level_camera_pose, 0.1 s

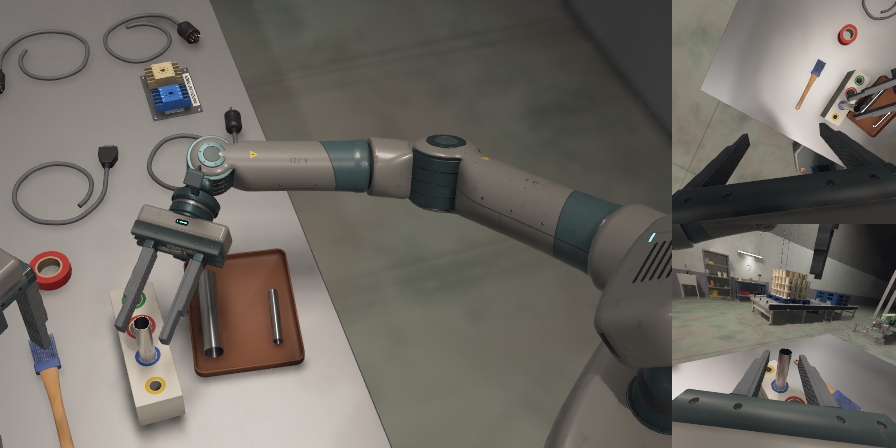R -213 1104 745, -29 26 -92, -96 0 30, 52. L -337 944 563, 0 100 0, 55 0 84, 128. Camera 1222, 3 76 65, 100 -4 0
R447776436471526408404500530052 L416736391500600500555500584128

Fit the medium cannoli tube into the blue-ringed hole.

R447776437471526408404500530052
